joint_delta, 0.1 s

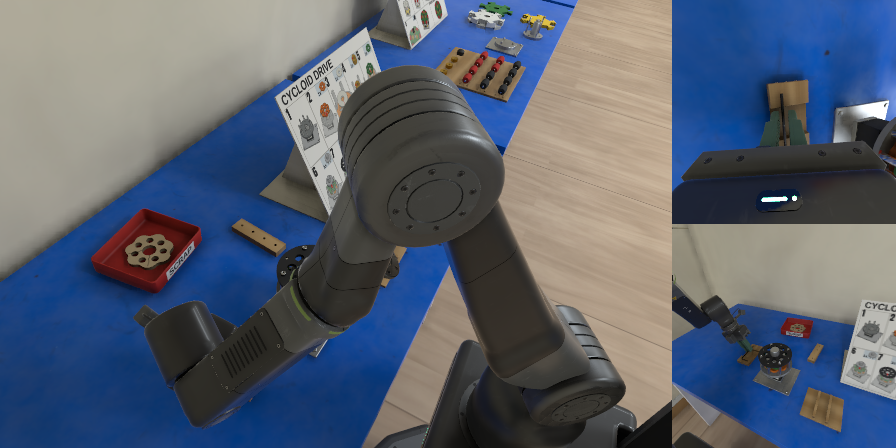R joints -35 45 99 -31 45 57, 509 150 27, 15 -34 -93, 1 -94 34, 12. Torso joints 414. Base. Camera 220 444 736, 27 -67 -69, -89 -45 9

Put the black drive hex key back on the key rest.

R488466496531530477540 B500500500
